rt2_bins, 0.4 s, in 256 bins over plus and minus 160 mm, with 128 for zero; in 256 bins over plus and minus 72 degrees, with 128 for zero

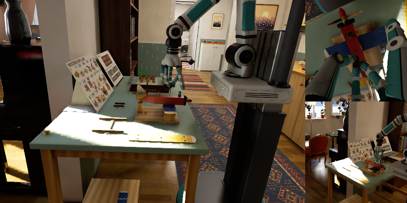R 410 38 185, 1 1 -100, 97 26 1, 12, tips 0 -14 147, 92 -30 144, 9 11 147, -8 11 146, -89 -29 145. Base. Camera 514 1087 455, -1 -94 -34, -100 0 4

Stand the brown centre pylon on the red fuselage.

0 128 128 122 128 128 128 255 128 128 128 128 128 128 127 128 128 128 129 128 128 128 128 128 128 128
